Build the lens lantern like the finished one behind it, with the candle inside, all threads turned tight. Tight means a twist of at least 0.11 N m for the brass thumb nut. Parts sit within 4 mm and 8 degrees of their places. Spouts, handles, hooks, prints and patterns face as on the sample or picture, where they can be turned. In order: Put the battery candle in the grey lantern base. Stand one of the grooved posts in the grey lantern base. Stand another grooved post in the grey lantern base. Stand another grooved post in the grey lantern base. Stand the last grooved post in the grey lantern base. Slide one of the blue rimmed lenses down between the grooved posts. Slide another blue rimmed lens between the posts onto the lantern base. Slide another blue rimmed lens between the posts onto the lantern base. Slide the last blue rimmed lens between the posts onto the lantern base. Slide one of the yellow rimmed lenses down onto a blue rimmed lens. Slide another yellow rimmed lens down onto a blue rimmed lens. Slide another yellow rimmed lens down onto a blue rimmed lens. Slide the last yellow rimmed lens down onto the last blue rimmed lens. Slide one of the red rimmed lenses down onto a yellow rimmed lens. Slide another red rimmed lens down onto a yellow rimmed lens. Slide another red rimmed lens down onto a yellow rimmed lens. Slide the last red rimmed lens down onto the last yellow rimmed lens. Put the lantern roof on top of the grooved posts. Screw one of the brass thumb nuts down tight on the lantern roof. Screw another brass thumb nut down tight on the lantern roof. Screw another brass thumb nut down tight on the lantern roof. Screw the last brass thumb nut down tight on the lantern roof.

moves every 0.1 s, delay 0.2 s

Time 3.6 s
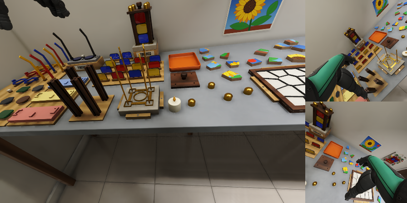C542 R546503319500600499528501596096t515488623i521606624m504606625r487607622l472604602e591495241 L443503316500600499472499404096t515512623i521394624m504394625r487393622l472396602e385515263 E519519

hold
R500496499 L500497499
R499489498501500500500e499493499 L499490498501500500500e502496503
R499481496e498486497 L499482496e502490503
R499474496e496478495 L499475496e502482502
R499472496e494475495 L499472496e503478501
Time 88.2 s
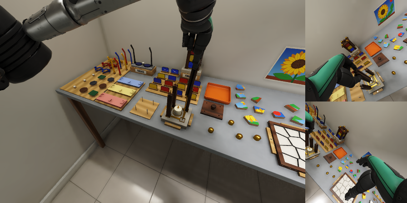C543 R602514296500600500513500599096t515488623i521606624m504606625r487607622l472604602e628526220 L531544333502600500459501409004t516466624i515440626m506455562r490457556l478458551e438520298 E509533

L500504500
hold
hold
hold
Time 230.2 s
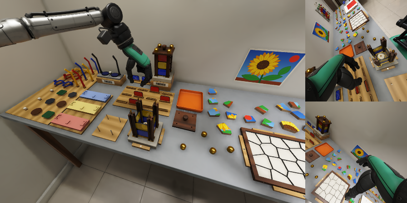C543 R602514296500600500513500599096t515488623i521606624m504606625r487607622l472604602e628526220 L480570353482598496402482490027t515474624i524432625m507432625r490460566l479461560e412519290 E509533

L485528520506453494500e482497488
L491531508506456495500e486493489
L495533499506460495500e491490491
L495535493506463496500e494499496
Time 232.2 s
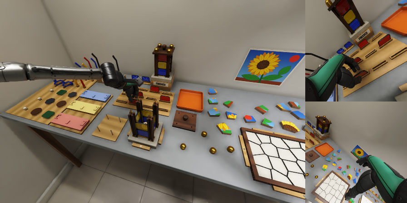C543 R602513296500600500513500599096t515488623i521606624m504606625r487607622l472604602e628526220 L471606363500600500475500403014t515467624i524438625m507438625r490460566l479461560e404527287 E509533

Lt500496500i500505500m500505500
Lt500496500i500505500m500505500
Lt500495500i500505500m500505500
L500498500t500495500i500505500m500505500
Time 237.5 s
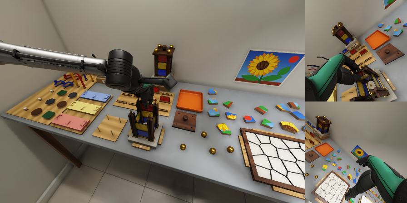C543 R602514296500600500513500599096t515488623i521606624m504606625r487607622l472604602e628526220 L492580328500600502478502402002t515462625i524446625m506445625r490458558l478459553e405513283 E509533

Lt500503500i500497500m500497500
Lt500508500i500492500m500492500r500501502l500501502
Lt500510500i500489500m500490500r500502504l501502503
Lr500501503l500501502
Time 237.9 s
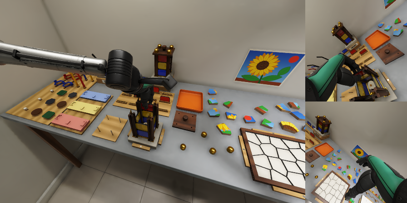C543 R602514296500600500513500599096t515488623i521606624m504606625r487607622l472604602e628526220 L492580328500600502478502402008t515465625i524442625m506442625r490458558l478459553e405513283 E509533

Lr500500502l500500502
Li500499500r500500502l500500502
hold
Lr500500502l501500502
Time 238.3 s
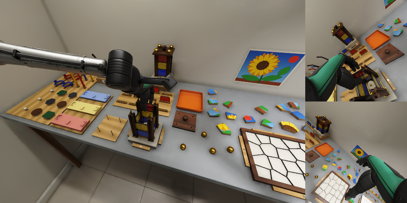C543 R602514296500600500513500599096t515488623i521606624m504606625r487607622l472604602e628526220 L492580328500600502478502402027t515474625i524432625m506432625r490459562l478460557e405513283 E509533

Lr500500502
L500494500r500500502l501500502
L500484500
L500474501r500501501
L500468501r500501501
L502475503e502490496
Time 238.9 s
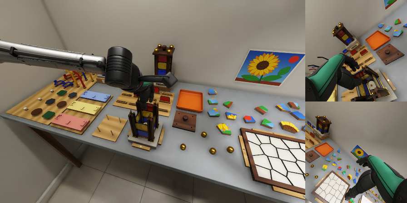C543 R602514296500600500513500599096t515488623i521606624m504606625r487607622l472604602e628526220 L492575328500600502478502402027t515474625i524432625m506432625r490459565l479461559e404511282 E509533

L505489509e506493501
L510507519e513499509
L515520530e521506517
L519529538500501500500e527512522
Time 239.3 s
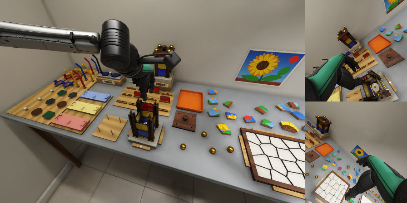C543 R602514296500600500513500599096t515488623i521606624m504606625r487607622l472604602e628526220 L493569330500600502478502402027t515474625i524432625m506432625r490460566l479461559e407508283 E509533

L522532543e532516524
L523535545500501500500e535517523
L524535546500502500500e538519522
L523534546e537524519
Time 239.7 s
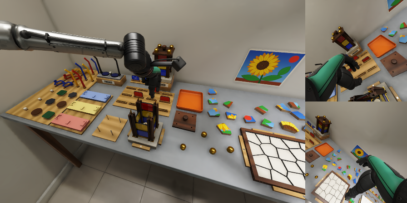C543 R602514296500600500513500599096t515488623i521606624m504606625r487607622l472604602e628526220 L501580346500600501477501403027t515474625i524432625m506432625r490460566l479461559e419514292 E509533

L523533544500501499500e537525516
L519529536
L512526522
L505517511
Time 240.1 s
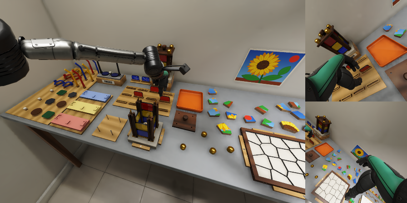C543 R602514296500600500513500599096t515488623i521606624m504606625r487607622l472604602e628526220 L511595365500600499475499403027t515474625i524432625m506432625r490460566l479461559e434523299 E509533

L501508504
hold
L500500500
hold
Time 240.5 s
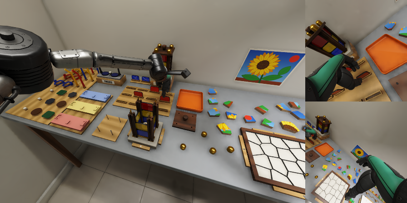C543 R602514296500600500513500599096t515488623i521606624m504606625r487607622l472604602e628526220 L512600368500600499475499403027t515474625i524432625m506432625r490460566l479461559e437526300 E509533

hold
L501506500t500494500i500505500m500505500
L501513500500501501500
L501516499t500494500i500505500m500505500
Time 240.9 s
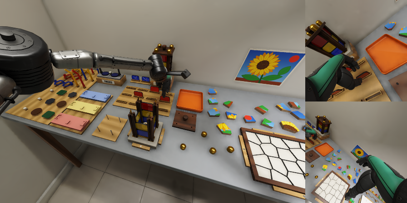C543 R602514296500600500513500599096t515488623i521606624m504606625r487607622l472604602e628526220 L512600368501600500475500403027t515474625i524432625m506432625r490460566l479461559e437527300 E509533

L500514500t500495500i500505500m500505500
L500508500t500495500i500505500m500505500
L499503500t500495500i500505500m500505500
Lt500495500i500506500m500505500
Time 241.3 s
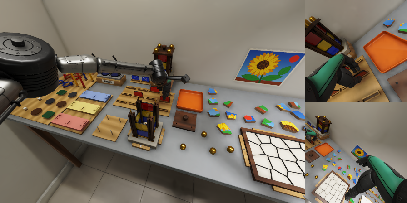C543 R602514296500600500513500599096t515488623i521606624m504606625r487607622l472604602e628526220 L512606368500600500474499403011t515466625i524440626m506440625r490460566l479461559e438530300 E509533

Lt500495500i500506500m500505500
Lt500495500i500506500m500505500
L500498500t500497499i499502499m500501499
L500489500t501493497i499503498m500502498r500500499l500500499
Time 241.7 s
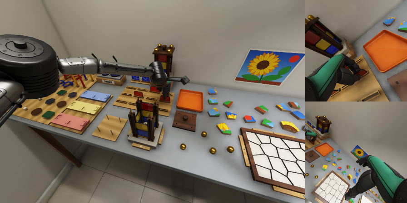C543 R602514296500600500513500599096t515488623i521606624m504606625r487607622l472604602e628526220 L512606368500600500474500403002t515462625i524445626m506445626r490460566l479461559e438530300 E509533

L500478499500501500500t501488495i498504497m500504497r500500497l500500497e497487498
L501470493500509500500t502487496i499505498
L502467484500520500500m499505498r500500497
L501462471500533500500t501489496i499506498r500500497l501499498
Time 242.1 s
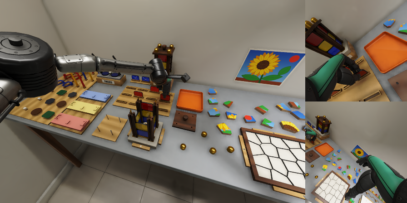C543 R602514296500600500513500599096t515488623i521606624m504606625r487607622l472604602e628526220 L512601368500600500473500404000t515460624i524446625m507445625r490460564l478460557e436526299 E509533

L499457460500543499500l501499498
L495454452500547499500m500506497r500500497l501499498
L491455449500547500500r500499497l500500498
L487457447499545500500e468501487
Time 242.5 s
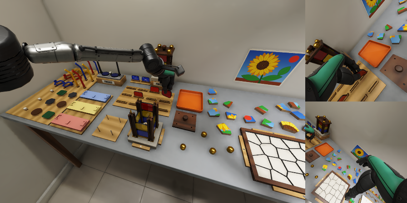C543 R602514296500600500513500599096t515488623i521606624m504606625r487607622l472604602e628526220 L513583353500600500425500433000t515460624i524446625m506445625r490460560l479459555e421523295 E509533

L484460447499543500500r500499498l500500498e474501488
L479461448499542500500
L475464450498540500500
L475477457498533501500t502489496m499505498r500499499l500499499
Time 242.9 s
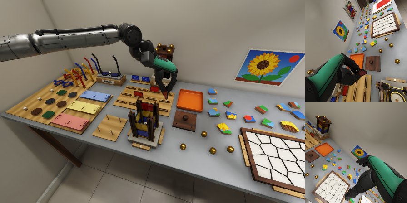C543 R602514296500600500513500599096t515488623i521606624m504606625r487607622l472604602e628526220 L507566331500600501401500488000t515460624i524446625m507445625r490459558l478459552e409523290 E509533

L479493466498526501500
L487510480499516501500e492506496
L494520491r499499499
L499517498
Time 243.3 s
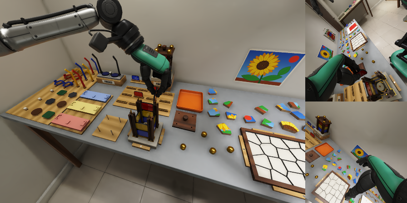C543 R602514296500600500513500599096t515488623i521606624m504606625r487607622l472604602e628526220 L499561318500600500403500524000t515460624i524446625m506445625r490458557l478459551e404526287 E509533

L500508499
L500501500499500500500
hold
hold
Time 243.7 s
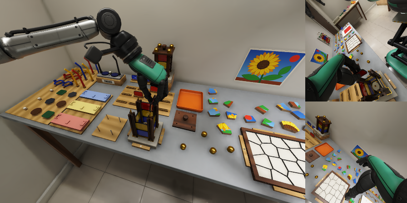C543 R602513296500600500513500599096t515488623i521606624m504606625r487607622l472604602e628526220 L498566317500600500404500527000t515460624i524446625m506445625r489458556l478458551e403527286 E509533

hold
L500504500500499500500
L501509500500498499500
L501511500
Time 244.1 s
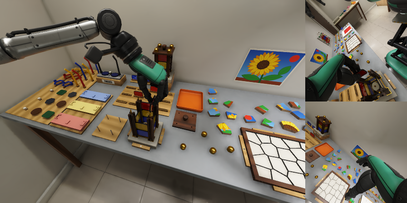C543 R602513296500600500513500599096t515488623i521606624m504606625r487607622l472604602e628526220 L498566317500600499404500526000t515460624i524446625m506445625r489458556l478458551e403527286 E509533

L500511500
L499511500
L499511500
L500507500
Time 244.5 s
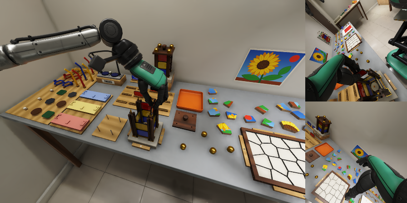C543 R602513296500600500513500599096t515488623i521606624m504606625r487607622l472604602e628526220 L498571317501600499403501525000t515460624i524446625m506445625r489458556l478458551e403529286 E509533

hold
hold
hold
L499507500t501491497i498505498
L499514500t501492498i499504499m500504498
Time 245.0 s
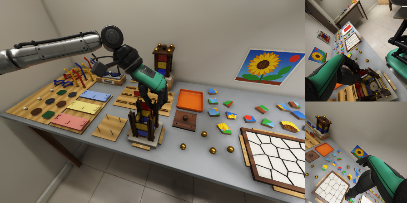C543 R602513296500600500513500599096t515488623i521606624m504606625r487607622l472604602e628526220 L498573317501600499403501525000t515460624i524446625m506445625r489458556l478458551e403530286 E509533

L498517500t501493498r500499500
L499514500m500503499e499501499
L499509500t501493498i499503499e499499499
Lr500500501l501500501
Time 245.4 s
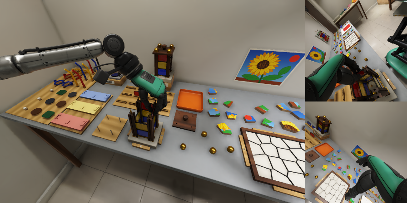C543 R602514296500600500513500599096t515488623i521606624m504606625r487607622l472604602e628526220 L498579317501600499403501525000t515461624i524446626m506446625r490457556l478458551e402532286 E509533

L500501499t501494498
Lr500501501
Ll500501501
Lm500502499r500500501
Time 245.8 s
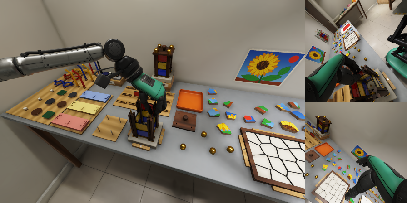C543 R602514296500600500513500599096t515488623i521606624m504606625r487607622l472604602e628526220 L498580317501600499403501525000t515461624i524446626m506446625r490457557l479458552e402532286 E509533

Lr500500501
Lt501497499i500501499m500501499
Lt500501500i500501500m500501500r500500499l500499500
Li500499500m500499500r500500499
Lt500501500i500498500m500498500
